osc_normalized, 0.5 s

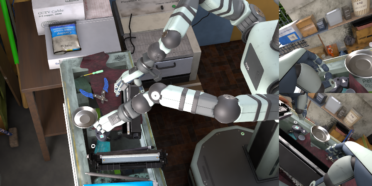R 607 -10 85, 4 24 -97, 99 -16 0, 81, tips 13 -11 103, 17 89 104, 3 89 106, -10 90 103. L 734 102 81, 24 -37 -90, -91 -40 -8, 0, tips 14 -30 91, 16 -46 92, 6 -37 62, -8 -34 55. Camera 828 1009 1500, -15 -58 -80, -98 21 2

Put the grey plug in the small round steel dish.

[-0.103, -0.410, 0.253, 0.000, 0.000, 0.000, -1.00, 0.000, 0.000, 0.000, 0.000, 0.000, 0.000, 0.000, 0.000, 0.000, 0.000, 0.000, 0.000, -0.041, -0.043, -0.043, 0.132, 0.028, -0.169, 0.48, -0.006, 0.062, 0.006, -0.011, -0.065, -0.002, 0.000, 0.000, 0.000, 0.000, 0.000, 0.000]
